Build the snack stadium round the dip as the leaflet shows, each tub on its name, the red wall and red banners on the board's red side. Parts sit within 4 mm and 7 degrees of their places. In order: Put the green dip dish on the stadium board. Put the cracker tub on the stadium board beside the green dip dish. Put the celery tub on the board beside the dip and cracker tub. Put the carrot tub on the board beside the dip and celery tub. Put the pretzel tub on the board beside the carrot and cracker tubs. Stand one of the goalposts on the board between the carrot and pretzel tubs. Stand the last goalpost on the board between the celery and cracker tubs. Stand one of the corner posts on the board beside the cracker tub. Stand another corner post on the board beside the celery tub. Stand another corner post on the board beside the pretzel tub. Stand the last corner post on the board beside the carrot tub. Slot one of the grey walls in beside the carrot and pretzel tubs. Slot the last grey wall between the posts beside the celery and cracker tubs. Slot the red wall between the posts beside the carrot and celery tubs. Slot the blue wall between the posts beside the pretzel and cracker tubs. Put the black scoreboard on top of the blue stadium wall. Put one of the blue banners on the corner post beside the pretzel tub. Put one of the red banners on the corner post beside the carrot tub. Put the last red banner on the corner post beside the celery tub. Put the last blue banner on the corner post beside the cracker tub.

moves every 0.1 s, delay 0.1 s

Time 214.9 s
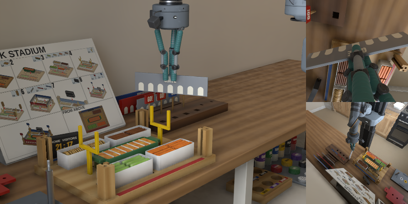C516 R511567561500600501599500512011e551450552

R500501463500519500500
R499504463500519499500e496500480
R499509465499518499500e491504481
R500514470499516500500e489505482
R500517480499511500500
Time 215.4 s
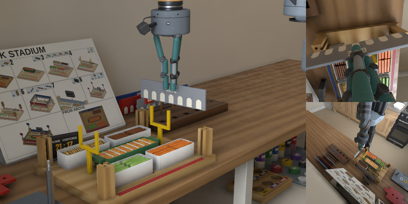C516 R510571542501600501598499478011e547451540

R500515491500505500500
R500509499
hold
R500500500
hold
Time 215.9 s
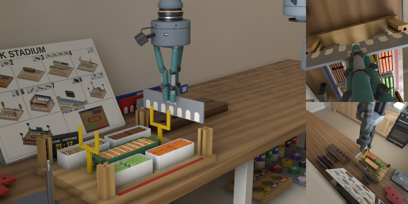C516 R510575540501600500597499474011e544453538

hold
hold
hold
R500502500
R500504500500500501500
R500505500
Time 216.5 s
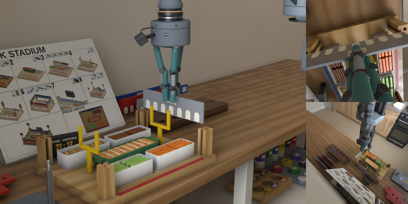C516 R510576540501600501597500474011e543454538

R500506500
R500506500
R500505500
R500505500
R500505500
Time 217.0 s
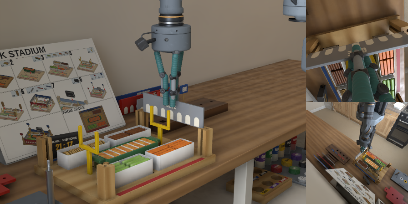C516 R510579540500600501597500474011e542455538

R500505500
hold
hold
hold
hold
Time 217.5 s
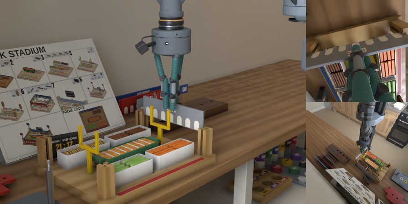C516 R510580540500600501597500474011e541456538

R500510501
R500520501
R499526500
R500526500
R500522500
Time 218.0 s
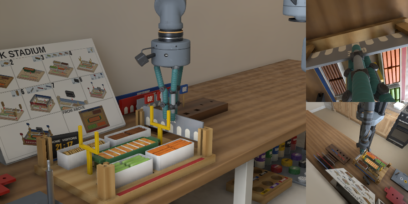C516 R510591540500600500597500474011e535463539

R500517500
R501509500
hold
R500500500
hold
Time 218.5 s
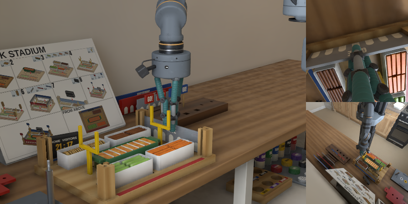C516 R510595540500600500597500474011e532467539

R500500500500500500518
hold
hold
hold
hold
hold
